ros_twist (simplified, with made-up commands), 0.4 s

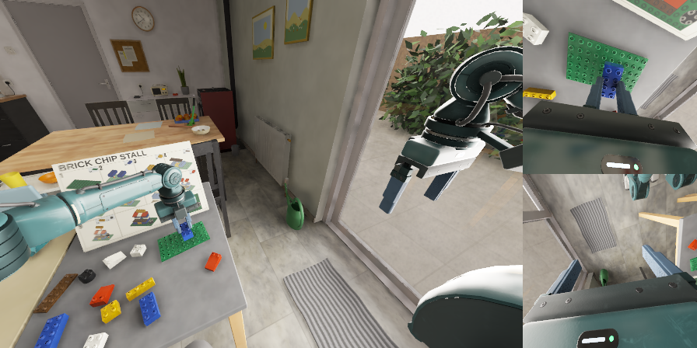R 274 -382 315, 0 0 -100, 0 100 0, 110. L 580 104 66, 0 1 -100, 34 -94 -1, 24. Base. Camera 115 -27 539, 80 -25 -54, -30 -95 0

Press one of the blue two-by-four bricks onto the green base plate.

right_twist: {linear: {x: 0.000, y: 0.000, z: 0.000}, angular: {x: 0.00, y: 0.00, z: 0.00}}
right_gripper: {position: 0.110}
left_twist: {linear: {x: 0.015, y: 0.002, z: -0.021}, angular: {x: -0.01, y: 0.00, z: -0.11}}
left_gripper: {position: 0.014}
cmd_vel: {linear: {x: 0.000, y: 0.000}, angular: {z: 0.000}}
